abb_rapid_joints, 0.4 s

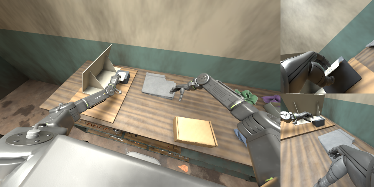R joints 63 33 -73 63 102 -63 -5, 564 -122 949, -51 29 -81, 76 60 -26, 81, tips 12 -10 103, 18 89 104, 4 89 105, -11 90 103, -24 88 86. L joints 33 42 -56 62 -75 -27 139, 667 353 896, 73 5 -68, -68 -5 -73, 27, tips 13 -20 104, 20 -59 105, 5 -59 105, -8 -33 55, -18 -33 50. Torso joints 826. Base. Head 15 53. Camera 127 19 1488, 58 15 -80, 25 -97 0
T_ROB_R: MoveAbsJ [62.8,32.9,-73.3,63.3,102.4,-63.1,-5.2], vmax, fine, tool0;
T_ROB_R: g_MoveTo 80.6;
T_ROB_R: Set_thumb [12.5,-10.4,103.1];
T_ROB_R: Set_index [17.8,88.7,104.0];
T_ROB_R: Set_middle [3.7,89.3,104.9];
T_ROB_R: Set_ring [-10.8,90.4,102.5];
T_ROB_R: Set_little [-23.6,88.0,85.6];
T_ROB_L: MoveAbsJ [32.8,41.7,-56.3,62.4,-75.4,-27.4,138.8], vmax, fine, tool0;
T_ROB_L: g_MoveTo 26.8;
T_ROB_L: Set_thumb [12.5,-19.8,104.5];
T_ROB_L: Set_index [20.1,-59.0,105.5];
T_ROB_L: Set_middle [5.1,-59.2,105.3];
T_ROB_L: Set_ring [-7.9,-33.4,55.5];
T_ROB_L: Set_little [-17.8,-32.6,49.9];
Set_torso [826.2];
Set_base [0.0,0.0,0.0];
Set_head [14.5,52.6];

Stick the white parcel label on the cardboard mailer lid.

T_ROB_R: Set_thumb [13.1,-10.6,103.2];
T_ROB_R: Set_middle [3.7,89.4,104.9];
T_ROB_R: Set_little [-23.9,88.2,85.6];
T_ROB_L: MoveAbsJ [33.0,42.1,-55.8,63.4,-73.5,-27.0,136.7], vmax, fine, tool0;
T_ROB_L: g_MoveTo 27.0;
T_ROB_L: Set_thumb [12.7,-19.4,104.7];
T_ROB_L: Set_index [20.1,-58.9,105.5];
T_ROB_L: Set_middle [5.1,-59.4,105.3];
T_ROB_L: Set_ring [-7.9,-33.4,55.6];
T_ROB_L: Set_little [-17.6,-32.6,49.8];
Set_base [-0.1,-0.1,0.0];
